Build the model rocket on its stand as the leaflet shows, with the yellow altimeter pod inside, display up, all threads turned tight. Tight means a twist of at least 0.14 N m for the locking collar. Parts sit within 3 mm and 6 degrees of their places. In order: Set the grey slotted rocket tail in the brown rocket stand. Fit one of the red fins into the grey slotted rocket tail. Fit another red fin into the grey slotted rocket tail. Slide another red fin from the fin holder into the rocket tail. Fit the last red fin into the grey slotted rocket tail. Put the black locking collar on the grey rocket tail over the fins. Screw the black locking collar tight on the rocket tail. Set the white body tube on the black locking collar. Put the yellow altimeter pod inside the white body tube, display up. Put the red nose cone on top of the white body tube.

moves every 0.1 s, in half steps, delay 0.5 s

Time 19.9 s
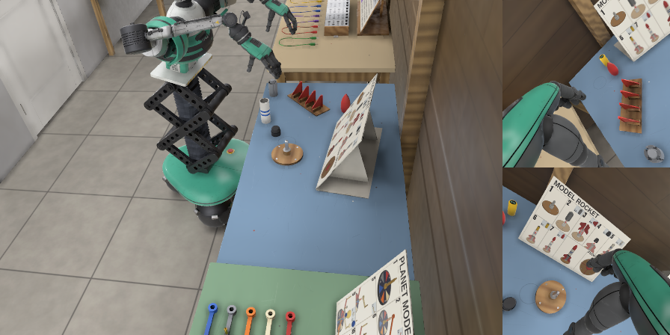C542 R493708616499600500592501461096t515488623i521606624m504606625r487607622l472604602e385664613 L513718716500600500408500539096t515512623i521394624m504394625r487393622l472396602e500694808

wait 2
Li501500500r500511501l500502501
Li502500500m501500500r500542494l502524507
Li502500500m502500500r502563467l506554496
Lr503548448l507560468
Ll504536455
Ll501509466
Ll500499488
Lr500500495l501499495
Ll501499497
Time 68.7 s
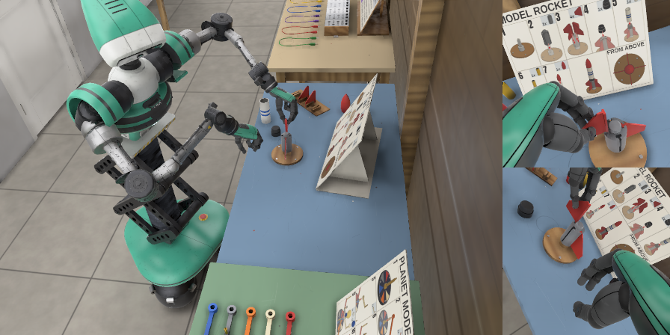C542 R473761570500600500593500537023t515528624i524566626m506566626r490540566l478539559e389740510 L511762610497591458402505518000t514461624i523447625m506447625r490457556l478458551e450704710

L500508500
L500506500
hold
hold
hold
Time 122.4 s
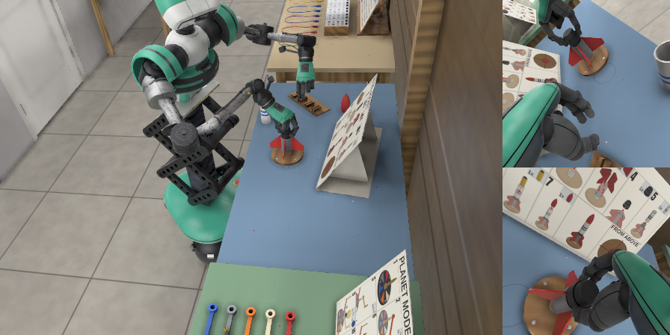C542 R509767599501600501580500440034t514522624i524571626m506572625r490543556l478542551e425733558 L530767663500600500517500598023t515472624i524434625m506434625r490460566l478461560e493738754

R497502500500570503500e556404523
R499502502503586502500e555414540
R500502500502590501500e547434547
R500502500502578501500t500516496m501492498e534458541
R499502502502556501500e519478527
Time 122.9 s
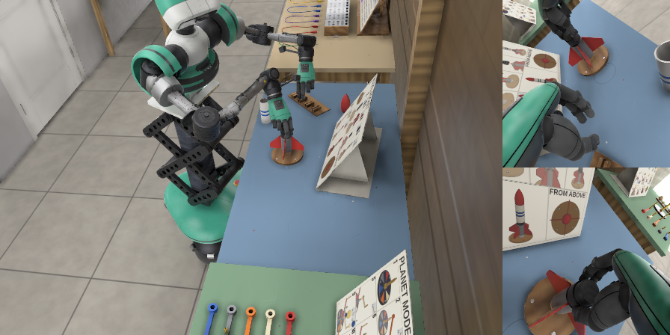C542 R508767599501600500515500401034t515522624i523571626m506572625r490543556l478542551e443719566 L530767663500600500517500598023t515472624i524434625m506434625r490460566l478461560e493738754

R499502502502526501500
R499502502502506501500
hold
hold
Rt500510498i500495499m500496499
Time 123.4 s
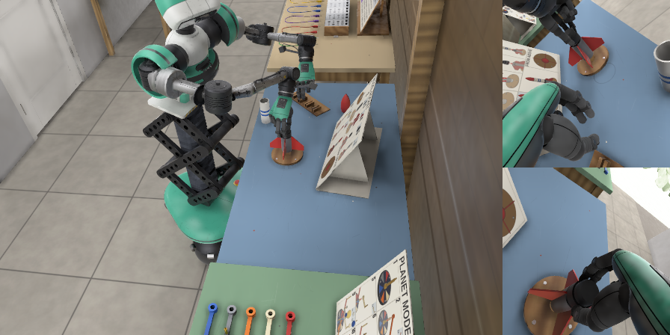C542 R508767599501600499447500415034t516522624i523571626m507571625r490543556l478542551e454703576 L530767663500600500517500598023t515472624i524434625m506434625r490460566l478461560e493738754

Rt500501500i500499500m500499500
Rt500499500i500501500m500501500
Rt500499500i499502500m500502500
Rt500498500i499502500m500502500
R500500500t500498500i500502500m500502500
Rt500493500i500508500m500507500r500499502l500499501
Rt500494500m500506500r500498506l500499503
Ri500504500r500499505l500499503
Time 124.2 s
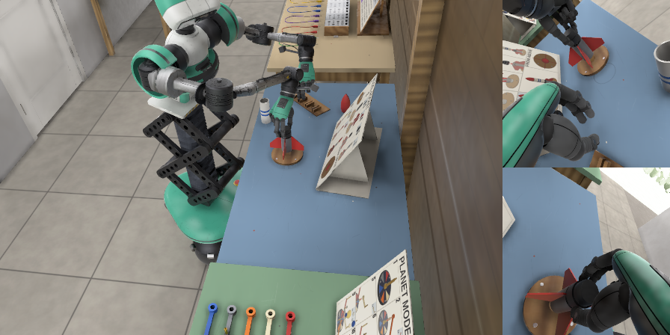C542 R508767599500600500445500417038t516520624i524573626m507573625r490543556l478542551e454703576 L530767663500600500517500598023t515472624i524434625m506434625r490460566l478461560e493738754

Rr500499503l501498505
R500500500500488500500r500498504l500500503e498486496
R500500500500464500500l500500503e493466487
R498498499500438500500
R498498499500416500500r500500502e474464465
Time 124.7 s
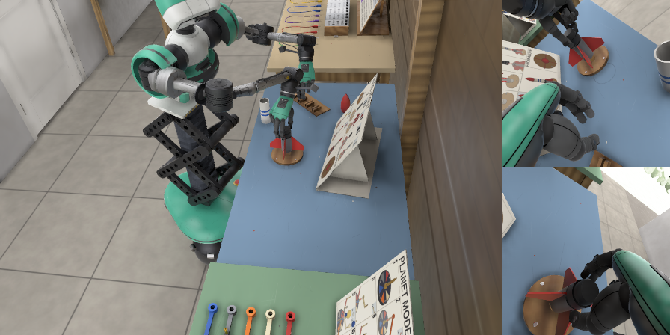C542 R508767599500600500445500417052t515513624i523581626m507580625r490541560l478541554e454704576 L530767663500600500517500598023t515472624i524434625m506434625r490460566l478461560e493738754

R500498500498404499500l501500501
R499498502498400499500r500501501
R499498502500398500500
R498498499500398500500l500499501
R498498499500400500500
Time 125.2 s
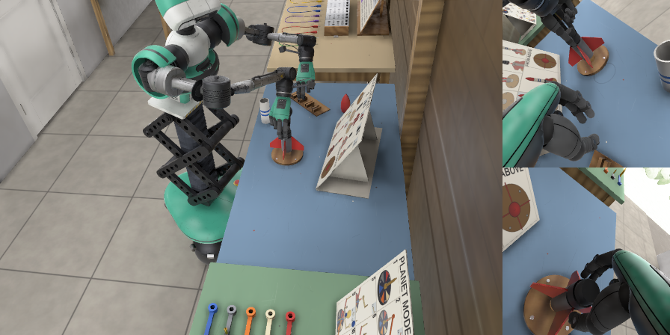C542 R508767599500600500485500401053t516513624i524581626m507580625r490539565l478540558e451697571 L530767663500600500517500598023t515472624i524434625m506434625r490460566l478461560e493738754

R500500500500400500500e428486449
R500500500498398499500
R498498499500398500500e431490462
R498500499501406498500
R501498498501420498500t499501500e465488486
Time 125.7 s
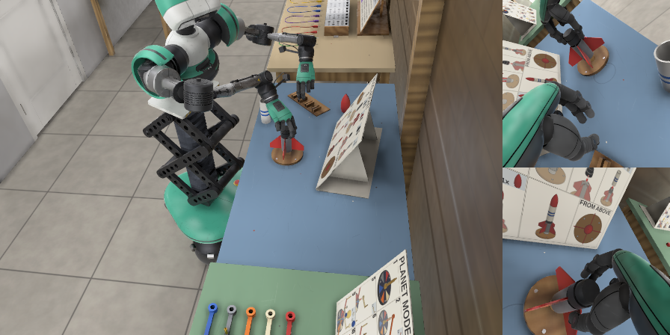C542 R508767599500600500572500430053t516513624i524580626m507580625r490540566l479539559e436691557 L530767663500600500517500598023t515472624i524434625m506434625r490460566l478461560e493738754

R502498497502428501500
R502498497502434501500
R502498497501438498500
R502498497501440498500e495550491
R501498498502436501500e499574492
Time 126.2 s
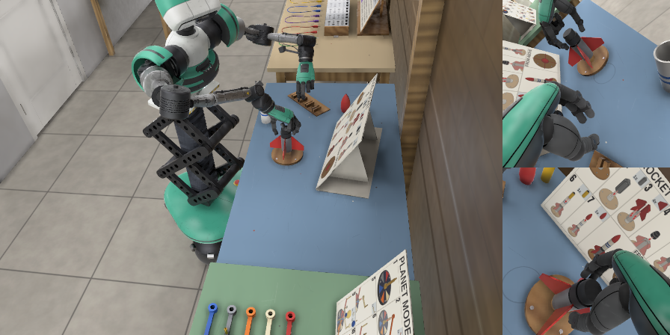C542 R508767600500600499599500512053t515513624i524580626m507580625r490540566l479539560e421688549 L530767663500600500517500598023t515472624i524434625m506434625r490460566l478461560e493739754

R500500497500426500500e510578500
R500504500500416500500
R503500500500406500500
R502500501500400500500
R500500500500398500500e579514548
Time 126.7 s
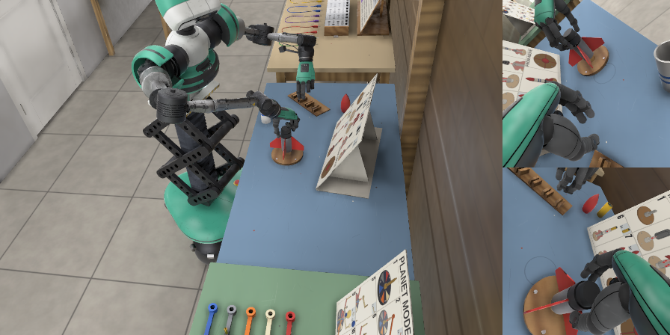C542 R508767599500600499575500567052t515513624i524580626m507580625r490540566l479539560e419695547 L530767663500600500517500598023t515472624i524434625m506434625r490460566l478461560e493738754

R500500500497398500500
R500500500497398500500e581496568
R500500500497396500500e578486576
R500498500496396499500
R501498498494398501500
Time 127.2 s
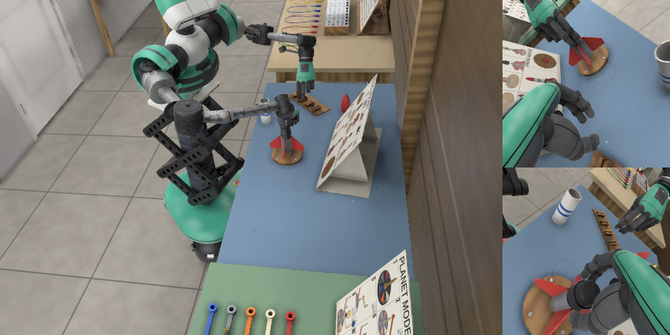C542 R508767599501600501497499600052t515513624i524580626m507580625r490540566l479539560e433707555 L530767663500600500517500598023t515472624i524434625m506434625r490460566l478461560e493738754

R501500498494412501500e543488559
R501500498496430499500
R501498498496456499500
hold
hold
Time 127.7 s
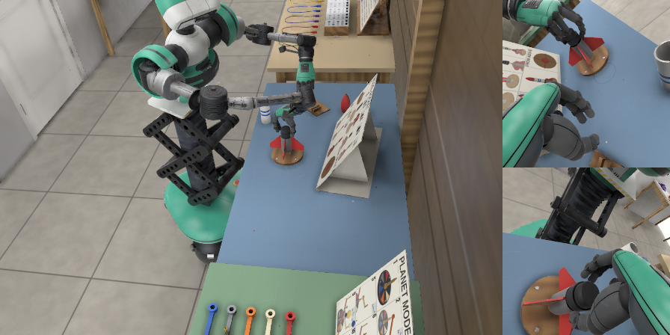C542 R508767600500600502417499555052t515513624i524580626m507580625r490540566l479539560e452706573 L530767663500600500517500598023t515472624i524434625m506434625r490460566l478461560e493738754

hold
Rt500502500i500498499m499499500
Rt500505500i500495499m499495500
Ri500495500
Rt500504500i500496500m500496500
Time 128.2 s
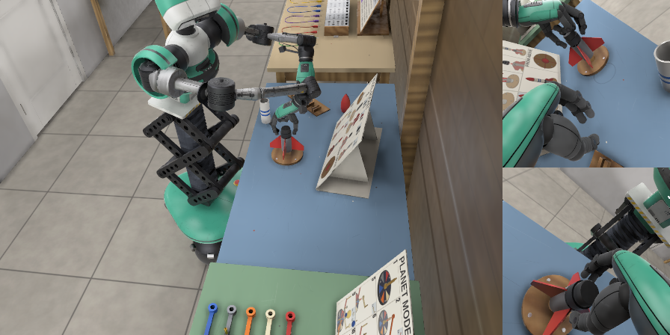C542 R508767600500600500403500524052t515513624i524580626m507580625r490540566l479539560e455704579 L530767663500600500517500598023t515472624i524434625m506434625r490460566l478461560e493738754

Rt500504500i500496500m500496500
Rt500504500i500495500m500496500
Rt500499500m500496500
Ri500501500m500496500
Rm500496500
Rm500499500
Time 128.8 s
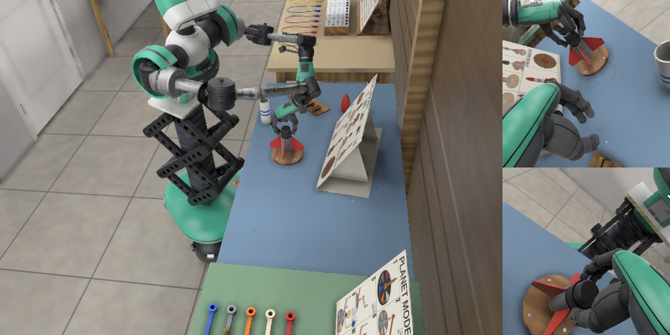C542 R508767599500600500403500524040t515519624i523574625m506574625r490540566l479539560e456704579 L530767663500600500517500598023t515472624i524434625m506434625r490460566l478461560e493738754

Rt501506499i500497499m500499499
Rt501510499i500495500m500497499r500500497l501500497
Rt501508499
R498500499500520500500t500509499i499495500m500496499r500500497
R498500499500546500500t501510499i499495499m500495499r500500497l501500497
R498500499501572498500t501512498i499494499m500494499e473504459
R498500499501590498500t502514497i499494498m500494498r500500497l500500498
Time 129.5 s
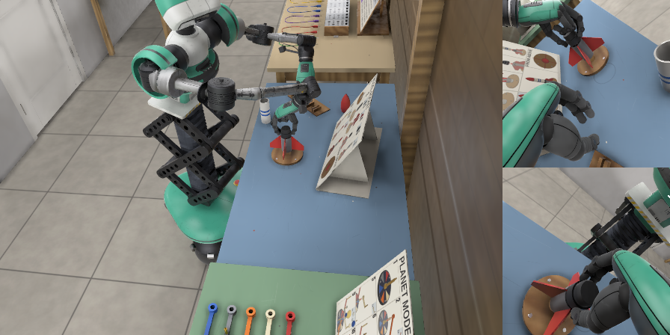C542 R508767599500600500403500524036t515520624i524572625m506570625r490540565l479539559e455704579 L530767663500600500517500598023t515472624i524434625m506434625r490460566l478461560e493738754

R498500499503600500500t503516496i499493498m500493497r500500497l500500498
R498500499503602500500t503517496e433502426
R498498499503604500500m500493498r499501498l500501498
R498498499501604498500
R498498499501602498500e418486442
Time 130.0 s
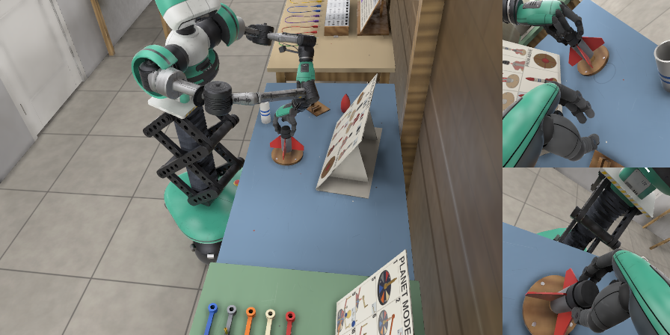C542 R508767599501600499426501567035t514520624i523571625m506569625r491540560l479539554e450705571 L530767663500600500517500598023t515472624i524434625m506434625r490460566l478461560e493738754

R498498499501602498500t504516497r500501499l500501499
R497498500501598498500e431468462
R497498500502590497500e451454475
R497498500501582498500r500502499l500501500
R497498500501574498500e480438497
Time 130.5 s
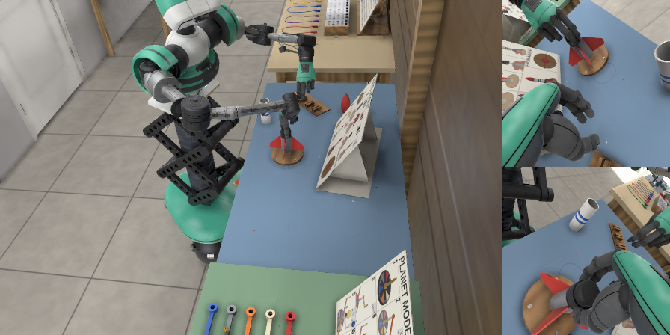C542 R509768599500600499512501599034t513521624i523571625m506570625r490541557l479540552e431705553 L530767663500600500517500598023t515472624i524434625m506434625r490460566l478461560e493738754

R496498502501568498500e486462499
R495500504500566500500e492506497
R496500502500572500500e495542494
R499498502500578500500e502548497
R500498500501586498500
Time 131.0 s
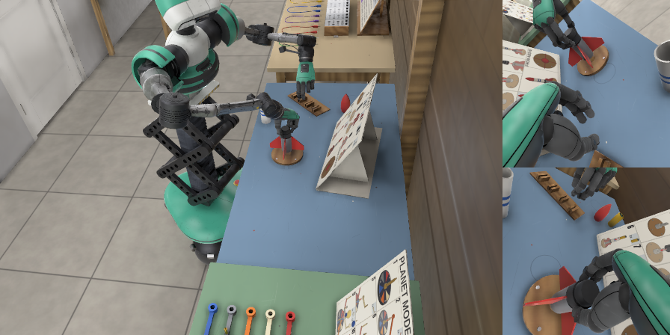C542 R509768599500600500580500559034t514521624i523571625m506570625r490543556l478542551e419692547 L530767663500600500517500598023t515472624i524434625m506434625r490460566l478461560e493738754

R499500502498596499500
R499500502498602499500e568510533
R500498503500602500500
R500498503500602500500e581508552
R500498503499604502500e580506560
